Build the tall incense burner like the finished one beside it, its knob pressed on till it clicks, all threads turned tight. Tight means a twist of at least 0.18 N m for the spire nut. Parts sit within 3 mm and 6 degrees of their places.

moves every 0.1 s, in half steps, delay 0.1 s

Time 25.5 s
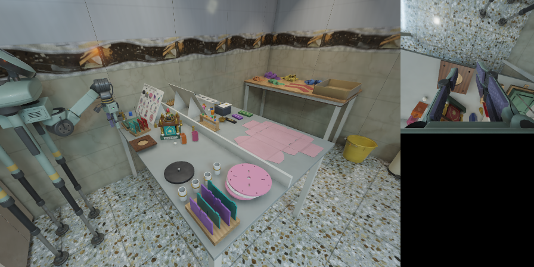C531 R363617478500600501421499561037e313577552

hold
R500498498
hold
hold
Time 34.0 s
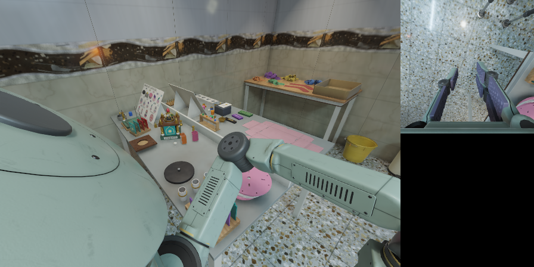C531 R573617275500600500418500557037e522578348

B504479501
B504481500
B504482500
B503484501
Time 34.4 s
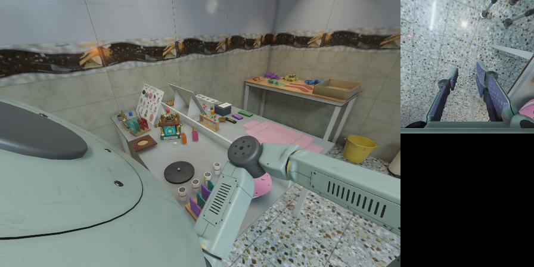C531 R580616269500600500418500557037e529578342

B502485501
B502487500
B502488500
B502490500
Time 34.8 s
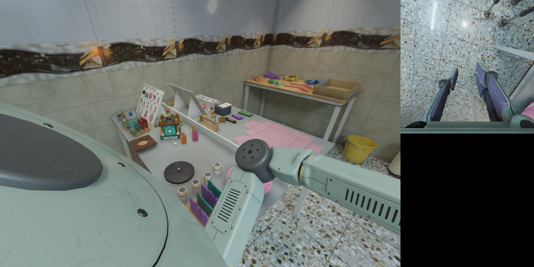C531 R585616265500600500418500557037e534578337

B502491500
B502493500
B501495500
B501496500
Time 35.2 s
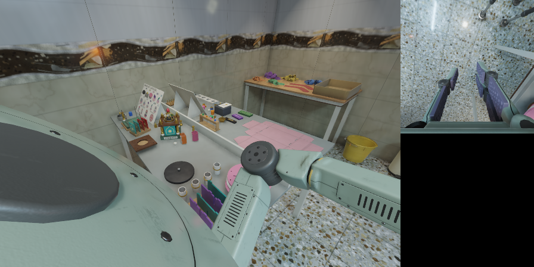C531 R587616263500600500418500557037e537578335

hold
B500498500
B503496500
B508492500
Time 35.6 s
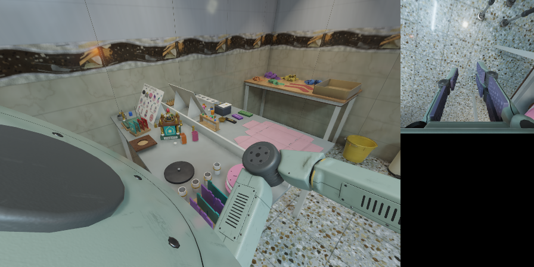C531 R588616262500600500418500557037e538578334

B514486500
B520479500
B526474500
B531469499
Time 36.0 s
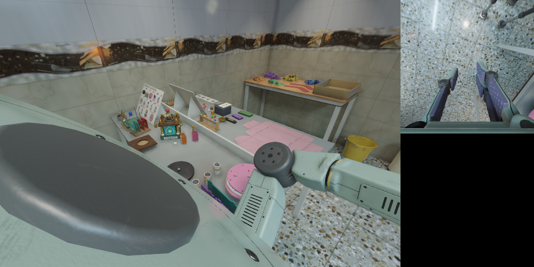C531 R597616261500600500418500557037e545578333

B534465499
B536462500
B539460500
B541459499
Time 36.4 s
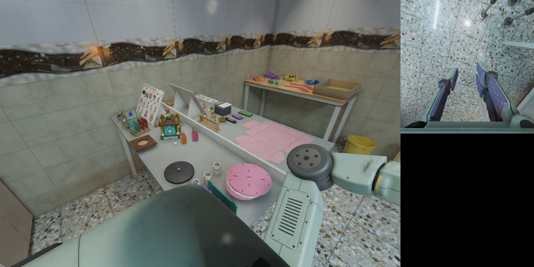C531 R616616257500600500418500557037e566578329

B541458499
B540458499
B538461500
B536463500
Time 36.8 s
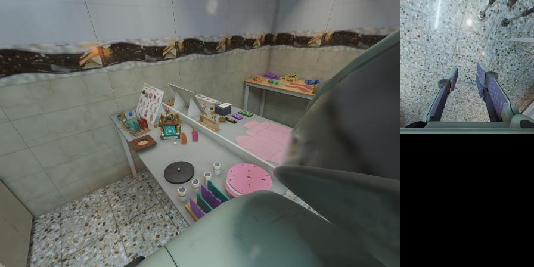C531 R644616252500600500418500558037e591578325

B533467500
B528471499
B524476499
B519480500
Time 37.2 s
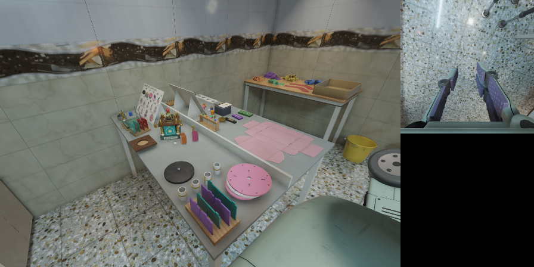C531 R663617249500600500418500558037e611578321

B514486500
B507493500
hold
hold
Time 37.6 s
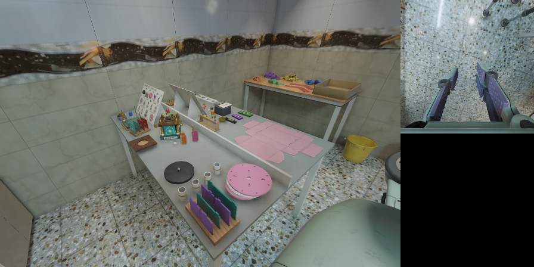C531 R670617248500600500418500558037e620578320

hold
hold
hold
B502500500
B505500500
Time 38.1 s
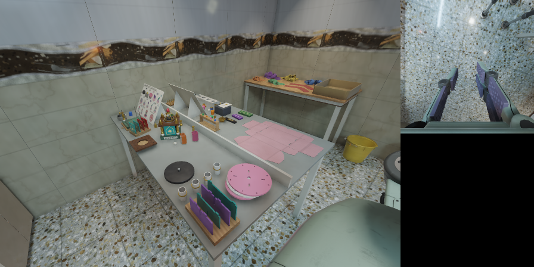C531 R670616248500600500418500558037e620578320

B510500500
B514500500
B518500500
B522500500
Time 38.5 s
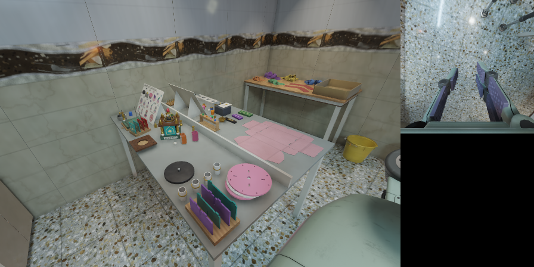C531 R673616250500600500418500558037e623578322

B526500501
B530500501
B534500500
B538500500
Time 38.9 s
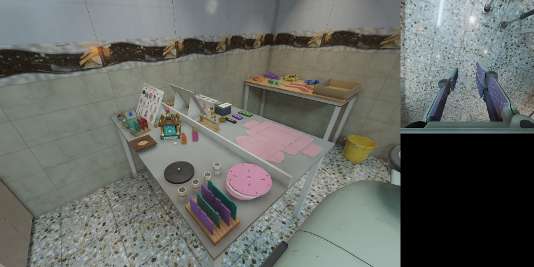C531 R680616256500600500418500557037e632578329

B540500500
B545500501
B547499501
B551499500
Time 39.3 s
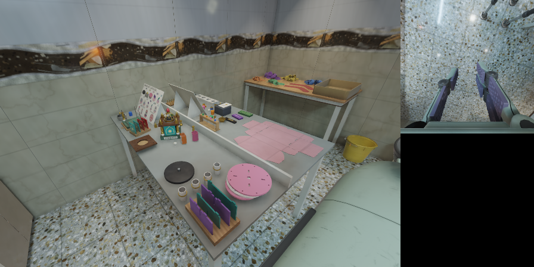C531 R696616267500600500418500557037e646578339

B553500500
B557500501
B559500501
B562500500
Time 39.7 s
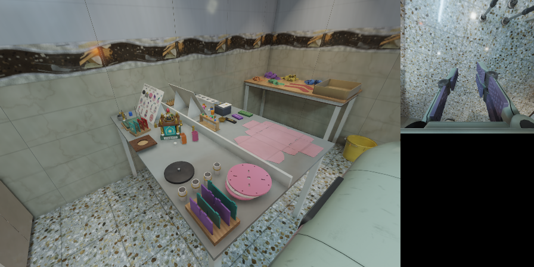C531 R715616281500600500418500557037e664578353

B565500500
B566500501
B568500501
B569500501
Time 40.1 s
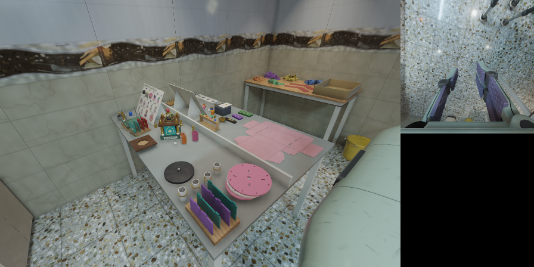C531 R737616298500600500418500557037e687578370

B572500501
B573500500
B573499500
B574499501
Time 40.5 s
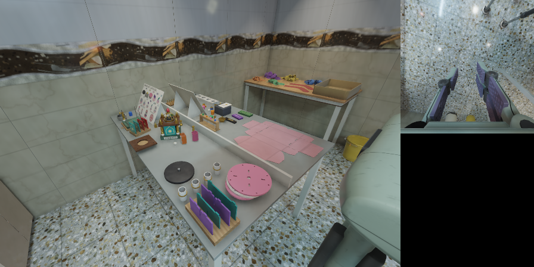C531 R762617317500600500418500557037e712578388

B576500501
B576500501
B577500501
B577500501
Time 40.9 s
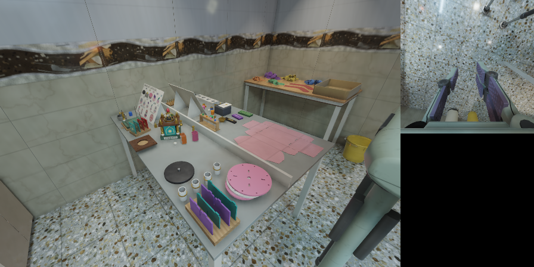C531 R788616337500600500418500557037e737578408

B574500500
B575500500
B575500501
B574500501
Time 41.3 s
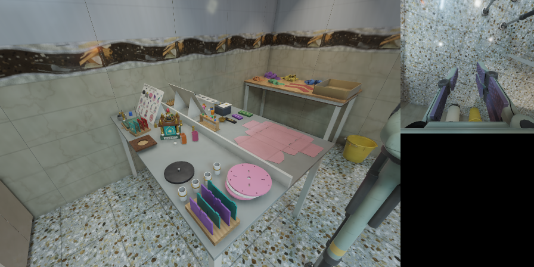C531 R814616356500600500418500557037e764578428

B572499501
B570499500
B570500500
B566500501
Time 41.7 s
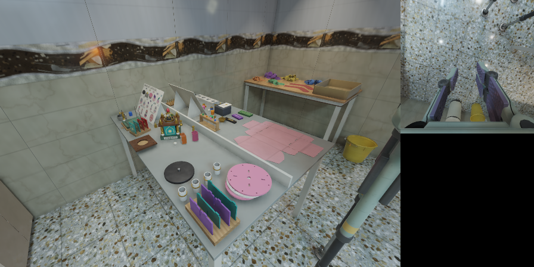C531 R840616376500600500417500556037e789578447

B565500501
B564500501
B560500500
B557500500
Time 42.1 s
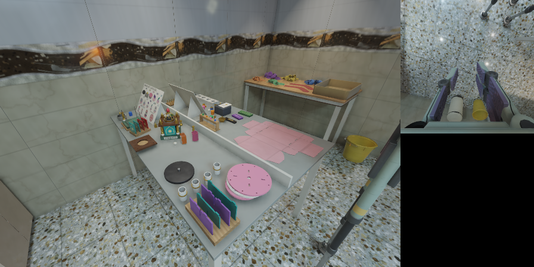C531 R863617394500600500417500556037e812578464

B556500501
B552500501
B549500501
B546500500
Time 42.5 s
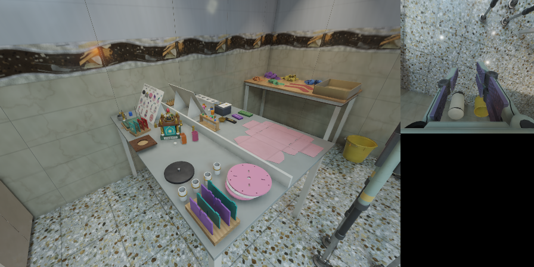C531 R882617408500600500417500556037e831578479

B542500500
B539500500
B536499500
B531499500
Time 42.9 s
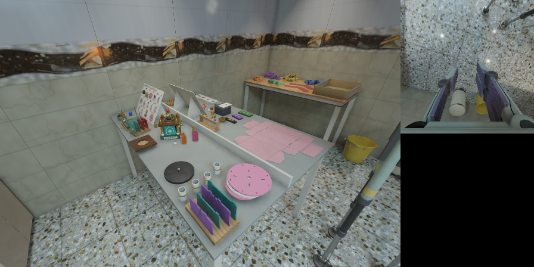C531 R897616420500600500417500556037e846578491

B528500501
B524500501
B520500500
B516500500
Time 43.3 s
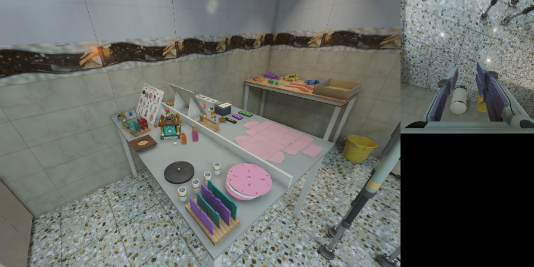C531 R907617428500600500417500556037e856578498

B511500500
B507500500
hold
B502500502
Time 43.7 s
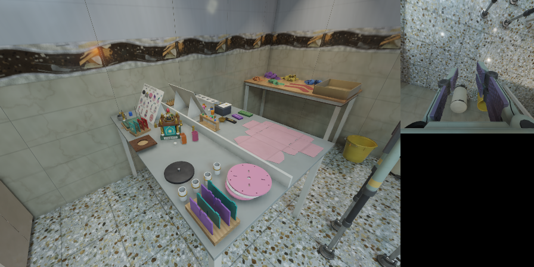C531 R912617431500600500417500556037e860578501

B505500508
B510500514
B514500521
B517501527
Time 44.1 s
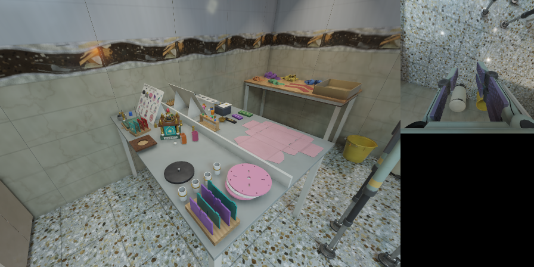C531 R912616435500600501416500554037e860578505

B521501533
B525501538
B529501545
B532501550
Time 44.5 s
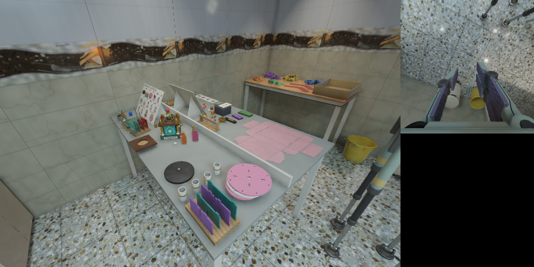C531 R915616454500600501411500546037e856578518

B535502554
B539502560
B541502564
B543503568
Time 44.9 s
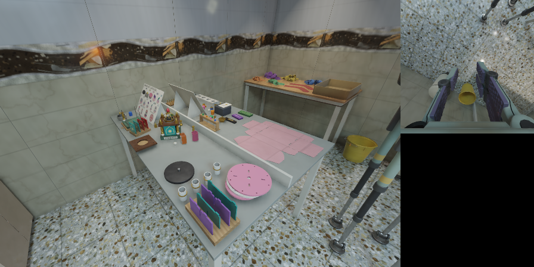C531 R916616487500600500405500531037e847578541

B545503570
B549503575
B550504578
B551504580
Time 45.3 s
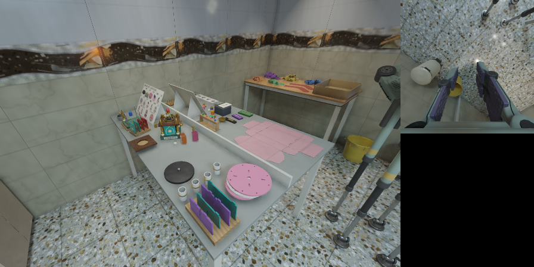C531 R910616523500600500401500513037e829578567

B552504582
B553504583
B553504582
B553504582
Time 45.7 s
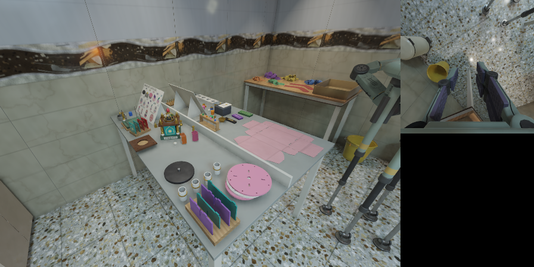C531 R889617574500600500401500485037e803578591

B553504583
B552504582
B550504579
B551504579
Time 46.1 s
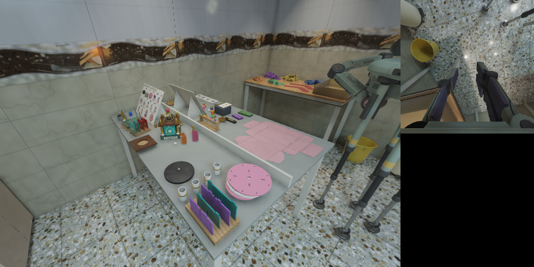C531 R859617613500600500408500462037e772578609

B549503576
B547503573
B543503568
B542503565
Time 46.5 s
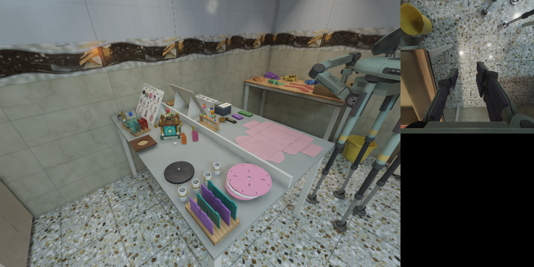C531 R827617640500600500417500444037e739578618

B540502562
B537502557
B532501551
B529501546
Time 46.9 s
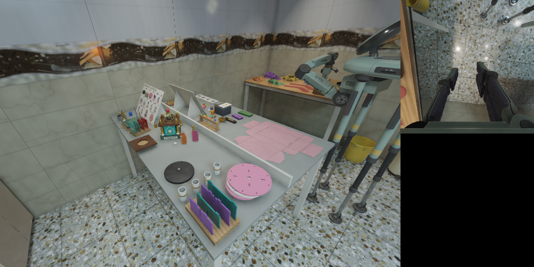C531 R789617659500600500431500427037e711578620

B525501540
B522501534
B519501528
B515500523
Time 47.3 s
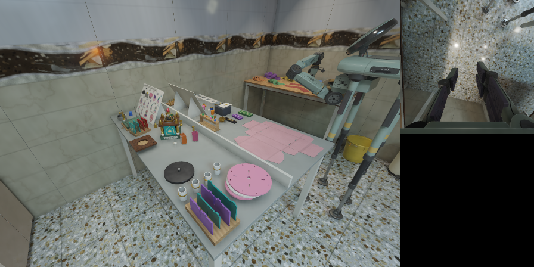C531 R765617667500600500441500419037e693578618

B511500517
B506500510
hold
hold
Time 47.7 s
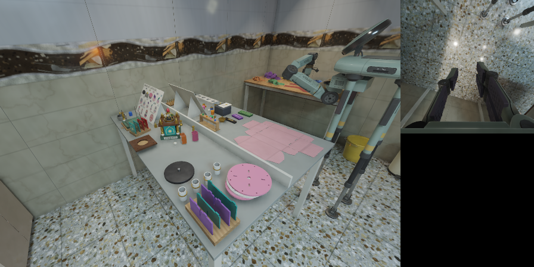C531 R755617669500600500445500416037e685578617

hold
B502499502
B505497507
B510495513
